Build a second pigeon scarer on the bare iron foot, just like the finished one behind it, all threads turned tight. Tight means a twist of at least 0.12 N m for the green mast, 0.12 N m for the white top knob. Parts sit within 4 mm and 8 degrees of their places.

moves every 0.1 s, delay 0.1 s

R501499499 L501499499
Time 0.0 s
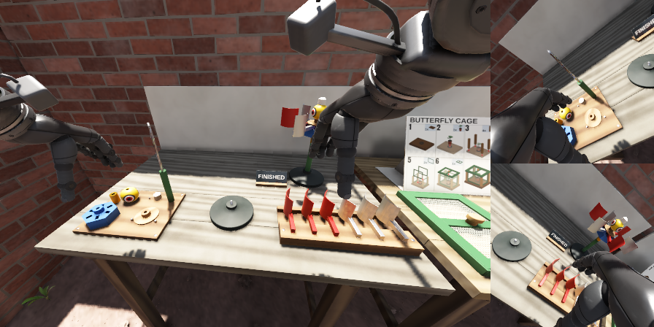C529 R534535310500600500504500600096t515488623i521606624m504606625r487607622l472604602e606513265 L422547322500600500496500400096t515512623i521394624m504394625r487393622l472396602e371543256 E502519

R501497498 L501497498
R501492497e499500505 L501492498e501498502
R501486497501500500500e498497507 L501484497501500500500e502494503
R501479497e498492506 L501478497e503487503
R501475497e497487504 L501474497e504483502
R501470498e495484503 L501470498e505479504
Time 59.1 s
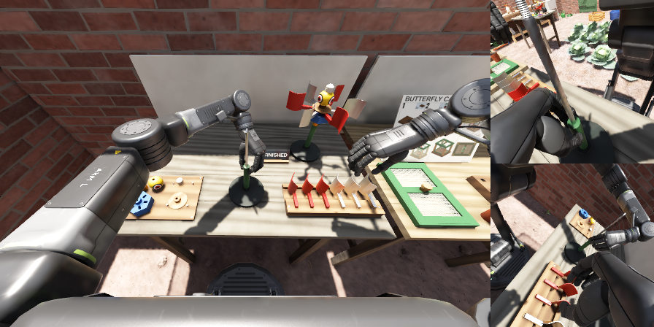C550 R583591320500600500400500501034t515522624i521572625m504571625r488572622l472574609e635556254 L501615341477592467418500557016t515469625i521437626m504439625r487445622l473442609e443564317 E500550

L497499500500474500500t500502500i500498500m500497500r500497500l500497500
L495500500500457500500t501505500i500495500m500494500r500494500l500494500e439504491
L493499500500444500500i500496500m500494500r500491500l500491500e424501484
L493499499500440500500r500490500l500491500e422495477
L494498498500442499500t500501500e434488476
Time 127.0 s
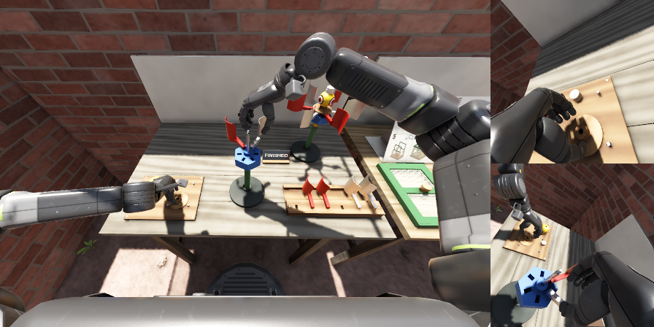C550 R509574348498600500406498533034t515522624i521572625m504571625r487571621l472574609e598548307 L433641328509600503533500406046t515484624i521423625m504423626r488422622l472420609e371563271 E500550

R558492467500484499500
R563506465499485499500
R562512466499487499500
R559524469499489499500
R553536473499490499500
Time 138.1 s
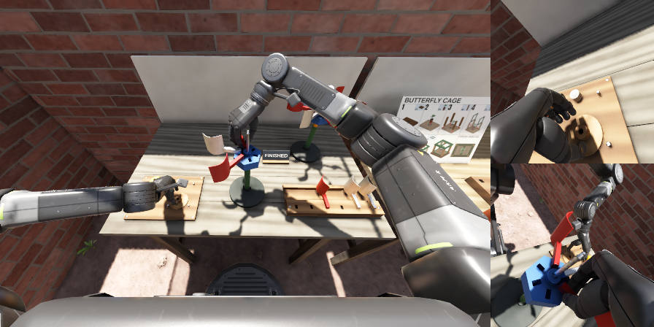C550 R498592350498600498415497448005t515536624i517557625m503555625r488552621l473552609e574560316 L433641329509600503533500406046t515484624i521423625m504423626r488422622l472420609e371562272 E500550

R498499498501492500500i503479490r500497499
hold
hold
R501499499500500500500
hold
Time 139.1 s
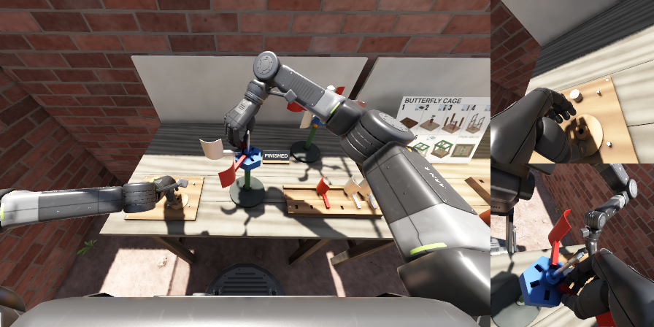C550 R497593350498600498422497437007t516534624i523558626m504556625r487553622l473552609e569559317 L433641329509600503533500406046t515484624i521423625m504423626r488422622l472420609e372562272 E500550

R501498499t499499499i500502499m500502499r500503500l500503500
R501496499t500498499i500502499m500503499r500503500l500503500
R500491499t500492500i499508500m500509500r500508499l499508500
R501483499t500489500i499513500m500513500r500514500l498517501
R501471498i500509500r500512500l499516501
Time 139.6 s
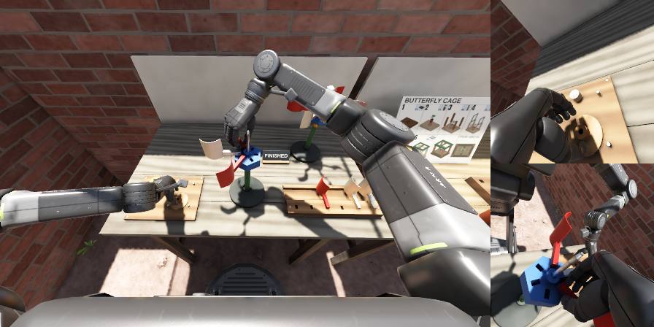C550 R497591350498600498423497437016t515530624i521562625m504560625r488558622l473557609e569559317 L433641328509600503533500406046t515484624i521423625m504423626r488422622l472420609e371562271 E500550

R501460498t500496500r500509500l500511500
R507450497500503500500l501505500
R517446494500508500500e515472497
R535455488500514499500l500501500
R553475481501521499500
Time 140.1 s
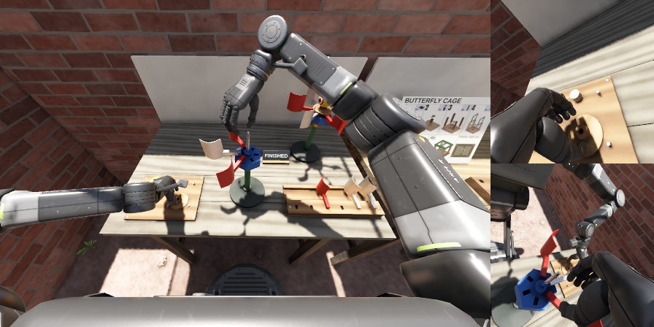C550 R499573349498600498420497440034t515522624i521571625m504571625r488572621l473574610e570550317 L433642328509600503533500406046t515484624i521423625m504423626r488422622l472420609e372562271 E500550

R566495477501525499500
R571503475500528499500e583510461
R569505475500525499500e573507456
R568508476500521499500e565508452
R567514478500516499500e558510448
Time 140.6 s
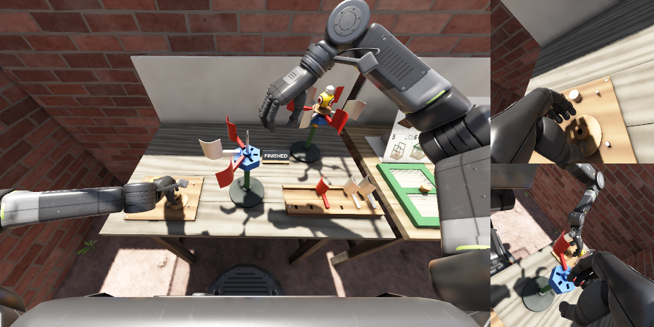C550 R527568340499600500403499474034t515522624i521571625m504571625r488572621l472574609e603551304 L432642328509600503533500406046t515484624i521423625m504423626r488422622l472420609e371562271 E500550

R566522481499515499500
R564530484499513499500
R561535486500510500500
R559540488500506500500
R557543489
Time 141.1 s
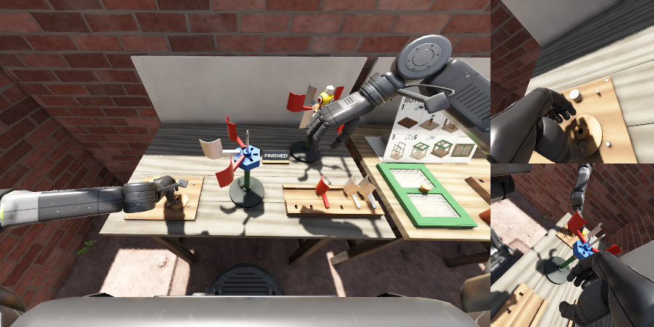C550 R557579332500600500400500497034t515522624i521571625m504571625r488572621l472574609e626556279 L432641329509600503533500406046t515484624i521423625m504423626r488422622l472420609e371562272 E500550

R556543489
R556543489
R557543490
R557543490
R555544490
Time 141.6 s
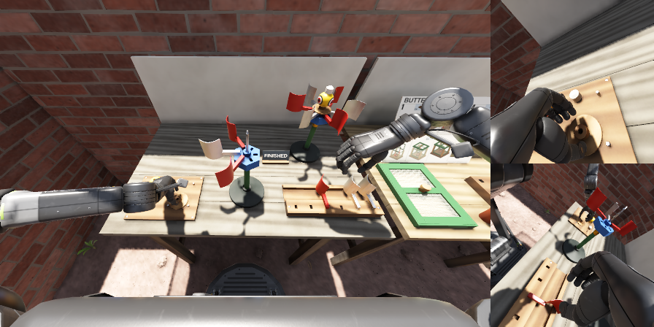C550 R584600327500600500400500500034t515522624i521571625m504571625r488572621l472574609e634559259 L432641329509600503533500406046t515484624i521423625m504423626r488422622l472420609e371562272 E500550

R552546490
R543549492
R529554494
R515552497e498509506
R505545499500500499500e498507507
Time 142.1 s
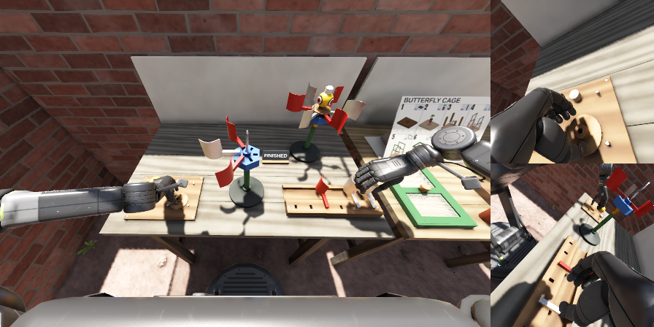C550 R606622323500600500400500500034t515522624i521571625m504571625r488572621l472574609e636560252 L432641329508600503533500406046t515484624i521423625m504423626r488422622l472420609e370562272 E500550

R500533500e498506506
R499524500
R499514499
R499507500
hold
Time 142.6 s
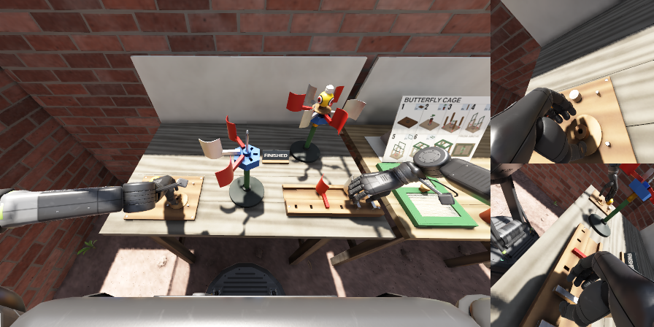C550 R607638323500600500400500500034t515522624i521571625m504571625r488572621l472574609e635563255 L432641329508600503533500406046t515484624i521423625m504423626r488422622l472420609e371562272 E500550

hold
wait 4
R499498501
hold
hold
hold
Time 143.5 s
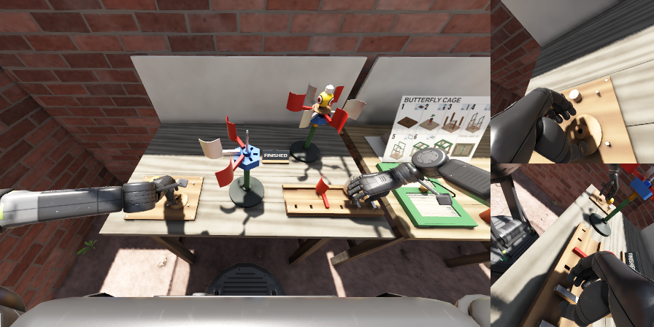C550 R607639323500600500400500500034t515522624i521571625m504571625r488572621l472574609e635564256 L432641329508600503533500406046t515484624i521423625m504423626r488422622l472420609e371562272 E500550

R498503500t500502500i500498500m500498500r500498500l500497500
R498508500500501500500t500504500i500496500m500496500r500496500l500495500
R498511500t500504500i500496500m500496500r500496500l500495500
R499510501t500504500i500496500m500496500r500496500l500495500
R498508501t500503500i500495500m500496500r500496500l500495500
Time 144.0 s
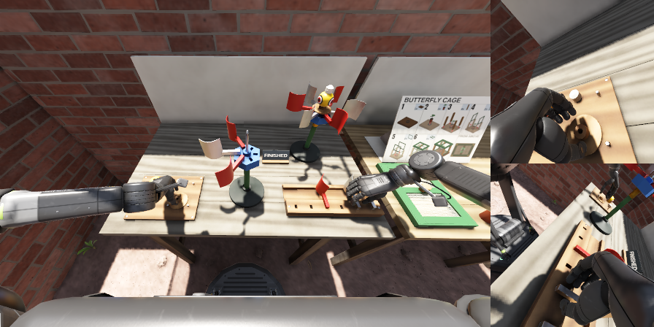C550 R607642323500600500400500501026t515526624i521567625m504567625r488568621l472569609e634564256 L432641329508600503533500406046t515484624i521423625m504423626r488422622l472420609e371562272 E500550

R499505500t500503500m500496500r500496500l500494500
Rt500503500i500495500m500496500r500496500l500494500
R500500499t499503500i500495500m500496500r500496500l500494500
Rt499504500i500495500m500496500r500496500l500494500
Rt500504500i500495500m500496500r500496500l500494500
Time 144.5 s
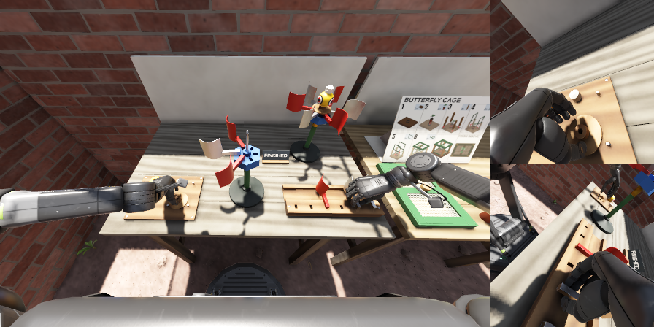C550 R606644323500600500400500501016t515530624i521560625m504561625r488562621l472560609e634565257 L432641329508600503533500406046t515484624i521423625m504423626r488422622l472420609e371562272 E500550

Rt500504500i500495500m500496500r500496500l500494500
Rt500504500i500494500m500496500r500496500
Rt500499500i500499499m500495500r500495500
R500500500500500500500m500495500r500495500
Rt501508498i499494498m500499499r500494500l500498500
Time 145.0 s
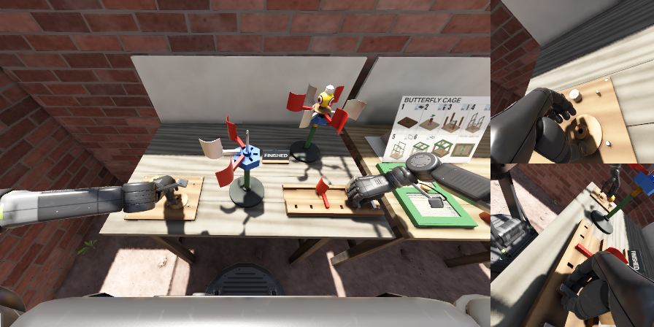C550 R606643323500600500400500501010t515532625i522557626m504555626r488555622l472554610e634565257 L432641329509600503533500406046t515484624i521423625m504423626r488422622l472420609e371562272 E500550

Rt502522493i499487496m501497498r500495500
R501495500t503533486i498481493m501494496r500496498
R501488500t504536483i498480491m501492495r501494497l501497499
R500475500i499479491m500491495r501493497
R499461501r501494497
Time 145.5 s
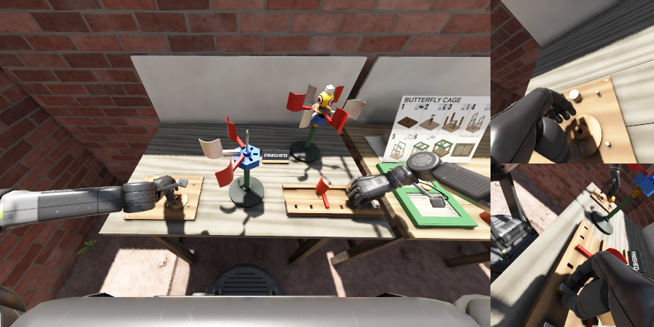C550 R606642323500600500400500500006t516534624i522556626m504555625r487553622l473552610e634565256 L432641329508600503533500406046t515484624i521423625m504423626r488422622l472420609e370562272 E500550

R496444501m500491496
R490434502500502500500i499478490r501495498
R473437504
R456448507500503500500
R440459510500503501500t501533484i501476489
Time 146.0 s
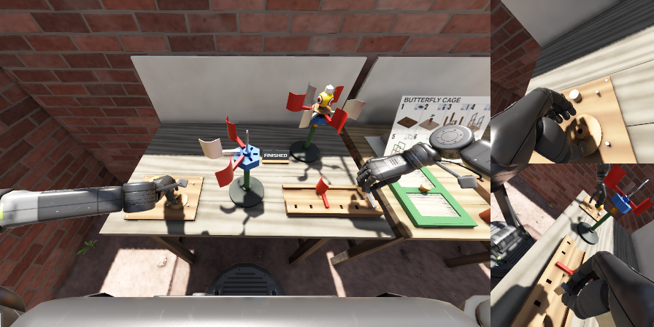C550 R601617324500600500400500502005t517535624i518557626m503554625r488550621l473550609e636559253 L432641329508600503533500406046t515484624i521423625m504423626r488422622l472420609e370562272 E500550

R435466512500505501500
R433469512500505501500e492501529
R433469512500505500500
R432470513500506500500
R432472515500507501500
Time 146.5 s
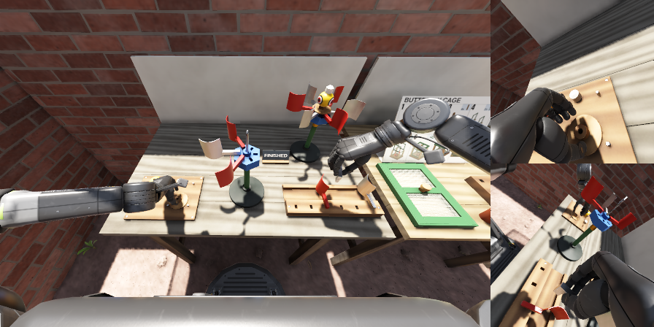C550 R571601330500600500400500509005t517535624i520557626m503554625r488550621l473550609e633559262 L432641329508600503533500406046t515484624i521423625m504423626r488422622l472420609e371562272 E500550

R433475519500507501500
R434477522501507501500
R435480526501508501500t500533484m501493496e467496551
R435483528501509501500e464493549
R434484530500510501500e458491549
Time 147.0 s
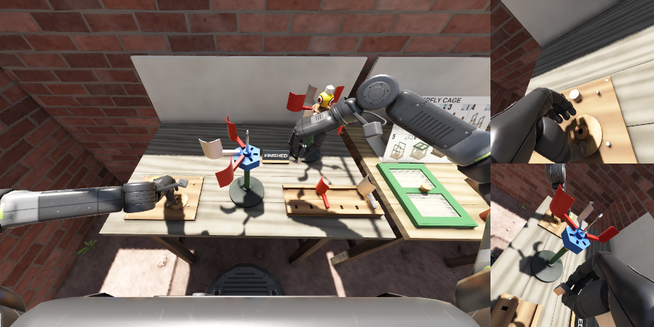C550 R540591339499600500402499521005t516535624i520557626m503554625r488550621l473550609e622560284 L432641329508600503533500406046t515484624i521423625m504423626r488422622l472420609e371562272 E500550

R435485529500510501500e454492546
R436486526501509501500t499533484e451491542
R441490520501508501500e456491533
R457496506501506501500
R477501494
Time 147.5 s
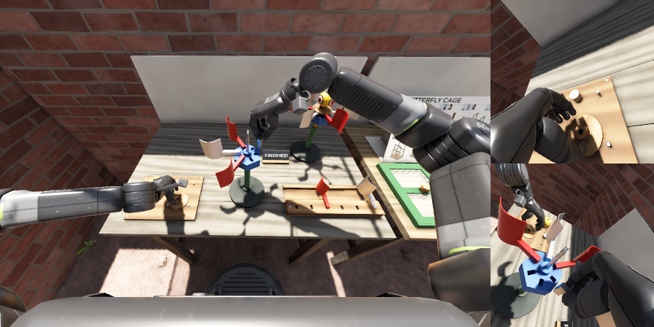C550 R510585351498600500406498535005t516535624i520557626m503554625r487551621l473550609e601556305 L433641329509600503533500406046t515484624i521423625m504423626r488422622l472420609e371562271 E500550

R493503489
hold
hold
Rt498533484
hold
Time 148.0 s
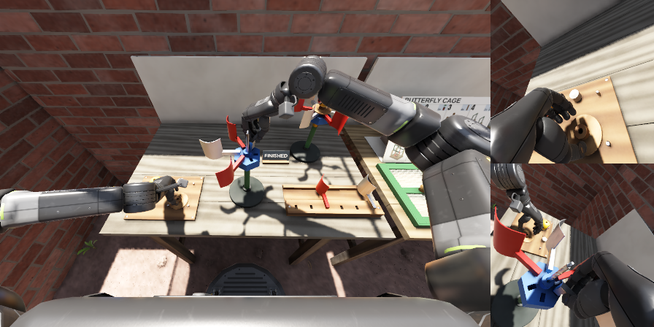C550 R506586349498600501407497536005t516535624i520557626m503554625r487551621l473550609e598556307 L432641329509600503533500406046t515484624i521423625m504423626r488422622l472420609e371562272 E500550

hold
hold
R502499498
hold
hold
hold
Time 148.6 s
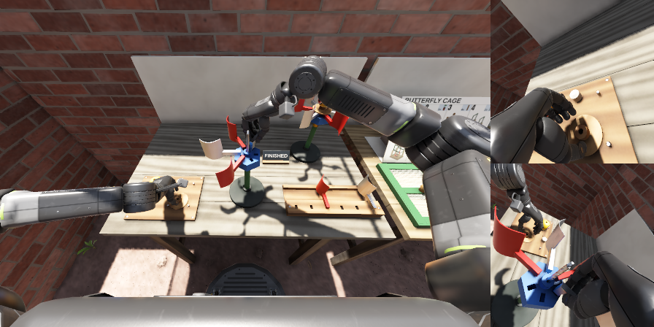C550 R507586349498600501407498536006t515535624i520557626m503554625r487551622l473550609e598556307 L433641329509600503533500406046t515484624i521423625m504423626r488422622l472420609e371562272 E500550

hold
R501500498501500502500
R501501498501500503500
R502503499t497533484r501495498l499500500
R502504499
R501506499
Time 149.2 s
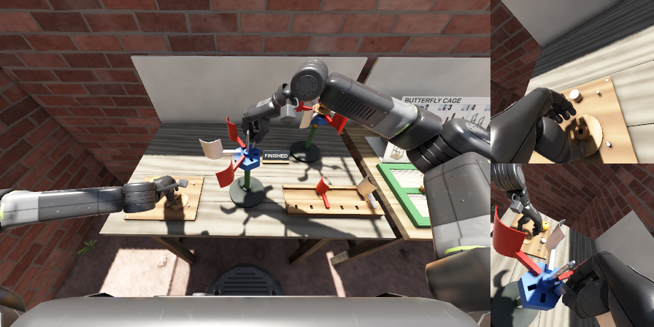C550 R507587349495600502407495536006t515535624i520557626m503554625r487551622l473550609e599557306 L433641329509600503533500406046t515484624i521423625m504423626r488422622l472420609e371562272 E500550

R501506499
R501506499
R501505499
R501505498
R501505499
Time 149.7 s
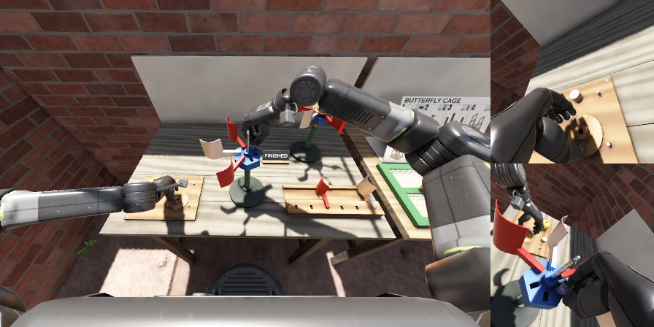C550 R507590349495600502407495536006t515535624i520557626m503554625r487551622l472550609e600559306 L433642329509600503533500406046t515484624i521423625m504423626r488422622l472420609e371562272 E500550

R501505499
R501505499
Rt497532485m501493497r501494497l501499500
hold
hold
